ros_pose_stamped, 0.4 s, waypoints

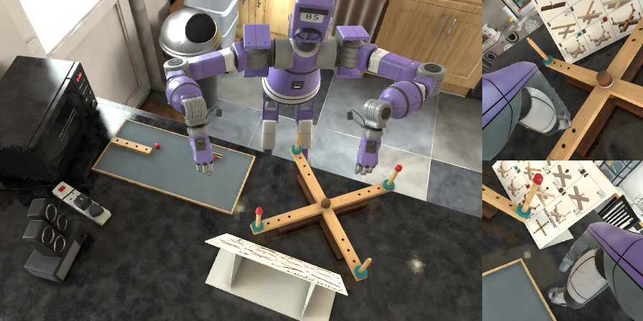R 525 -371 196, 0 0 -100, 98 19 0, 17, tips 15 24 124, 15 69 125, 6 44 74, -10 40 66. L 538 152 192, -1 0 -100, -99 17 1, 0, tips 14 -41 124, 17 -52 125, 7 -44 69, -10 -41 61. Base. Camera 1283 -277 1345, -57 2 -82, 2 100 1
right_pose: {position: {x: 0.5250, y: -0.3710, z: 0.1964}, orientation: {x: 0.635, y: 0.772, z: 0.001, w: 0.002}}
right_gripper: {position: 0.0171}
right_thumb: {thumb_x: 0.0151, thumb_y: 0.0244, thumb_z: 0.1244}
right_index: {index_x: 0.0151, index_y: 0.0692, index_z: 0.1254}
right_middle: {middle_x: 0.0065, middle_y: 0.0440, middle_z: 0.0742}
right_ring: {ring_x: -0.0099, ring_y: 0.0403, ring_z: 0.0661}
left_pose: {position: {x: 0.5378, y: 0.1519, z: 0.1918}, orientation: {x: 0.643, y: -0.765, z: -0.005, w: 0.004}}
left_gripper: {position: 0.0000}
left_thumb: {thumb_x: 0.0139, thumb_y: -0.0413, thumb_z: 0.1244}
left_index: {index_x: 0.0170, index_y: -0.0518, index_z: 0.1255}
left_middle: {middle_x: 0.0067, middle_y: -0.0437, middle_z: 0.0689}
left_ring: {ring_x: -0.0101, ring_y: -0.0413, ring_z: 0.0610}
base: {forward: 0.0000, left: 0.0000, turn_left: 0.000}

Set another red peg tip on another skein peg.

right_pose: {position: {x: 0.4269, y: -0.4686, z: 0.1426}, orientation: {x: 0.642, y: 0.766, z: -0.003, w: 0.000}}
right_gripper: {position: 0.0172}
right_thumb: {thumb_x: 0.0152, thumb_y: 0.0248, thumb_z: 0.1245}
right_index: {index_x: 0.0154, index_y: 0.0695, index_z: 0.1257}
right_middle: {middle_x: 0.0064, middle_y: 0.0432, middle_z: 0.0735}
right_ring: {ring_x: -0.0099, ring_y: 0.0395, ring_z: 0.0658}
left_pose: {position: {x: 0.5380, y: 0.1525, z: 0.1916}, orientation: {x: 0.643, y: -0.766, z: -0.005, w: 0.004}}
left_thumb: {thumb_x: 0.0148, thumb_y: -0.0453, thumb_z: 0.1231}
left_index: {index_x: 0.0180, index_y: -0.0468, index_z: 0.1244}
left_middle: {middle_x: 0.0067, middle_y: -0.0437, middle_z: 0.0688}
left_ring: {ring_x: -0.0100, ring_y: -0.0416, ring_z: 0.0616}
base: {forward: -0.0001, left: 0.0000, turn_left: 0.000}
